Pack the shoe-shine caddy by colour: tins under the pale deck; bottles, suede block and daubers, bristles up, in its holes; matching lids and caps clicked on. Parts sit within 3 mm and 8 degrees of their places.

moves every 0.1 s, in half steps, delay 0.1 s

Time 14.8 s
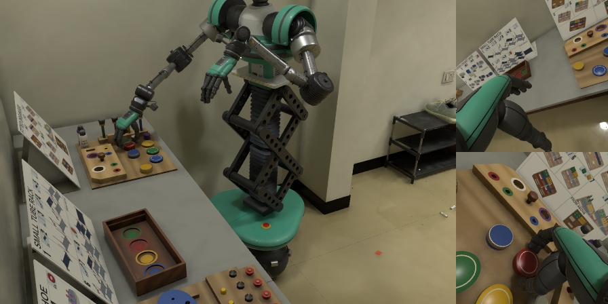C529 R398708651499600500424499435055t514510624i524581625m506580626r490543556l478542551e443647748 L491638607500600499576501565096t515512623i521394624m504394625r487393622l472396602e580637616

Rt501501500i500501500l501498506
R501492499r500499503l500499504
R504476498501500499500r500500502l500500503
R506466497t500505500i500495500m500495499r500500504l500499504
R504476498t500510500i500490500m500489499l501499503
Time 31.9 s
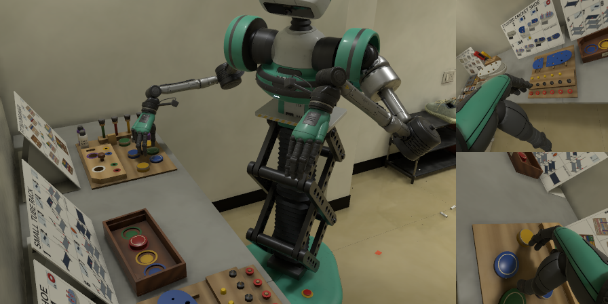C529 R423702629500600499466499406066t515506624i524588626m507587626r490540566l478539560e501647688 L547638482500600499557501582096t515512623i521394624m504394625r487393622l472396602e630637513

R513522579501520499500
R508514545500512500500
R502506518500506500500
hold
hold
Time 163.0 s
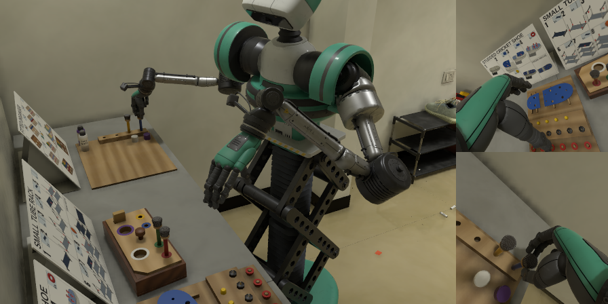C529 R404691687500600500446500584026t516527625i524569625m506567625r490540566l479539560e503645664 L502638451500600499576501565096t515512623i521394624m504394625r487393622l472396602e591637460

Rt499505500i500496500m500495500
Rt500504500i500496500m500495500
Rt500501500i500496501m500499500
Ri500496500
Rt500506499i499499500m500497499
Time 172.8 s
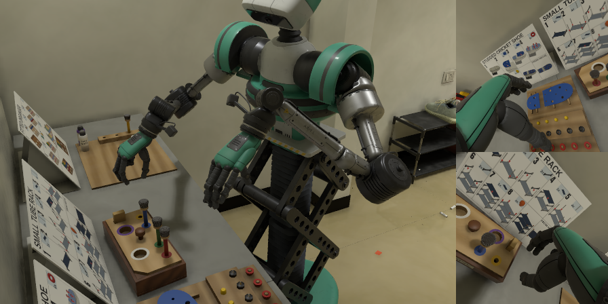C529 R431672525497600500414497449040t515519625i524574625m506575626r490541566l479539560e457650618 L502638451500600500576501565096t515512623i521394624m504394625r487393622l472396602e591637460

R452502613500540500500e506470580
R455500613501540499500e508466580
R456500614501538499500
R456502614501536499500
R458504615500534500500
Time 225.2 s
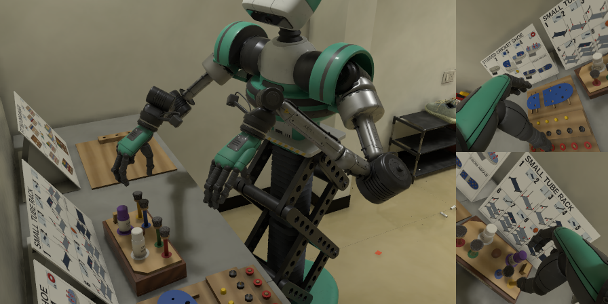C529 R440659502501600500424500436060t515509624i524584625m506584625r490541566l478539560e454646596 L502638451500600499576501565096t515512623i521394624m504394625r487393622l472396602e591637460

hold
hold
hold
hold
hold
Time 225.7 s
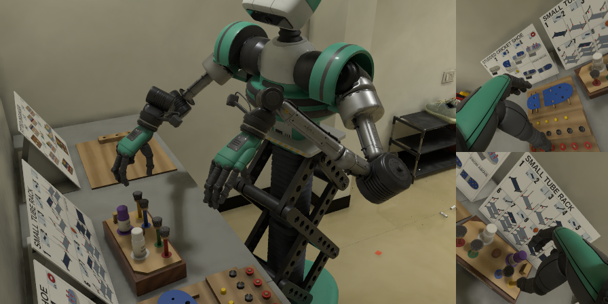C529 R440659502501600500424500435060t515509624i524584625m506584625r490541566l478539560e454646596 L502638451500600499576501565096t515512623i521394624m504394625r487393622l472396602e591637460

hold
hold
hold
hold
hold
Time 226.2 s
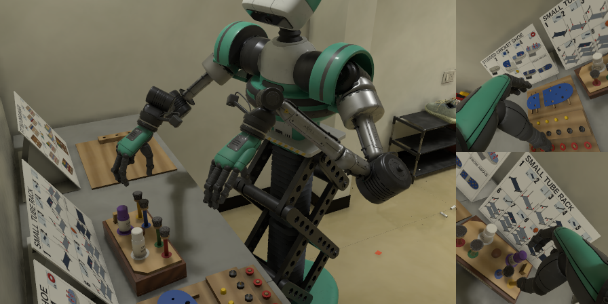C529 R440659502501600500424500435060t515509624i524584625m506584625r490541566l478539560e454646596 L502638451500600499576501565096t515512623i521394624m504394625r487393622l472396602e591637460

done
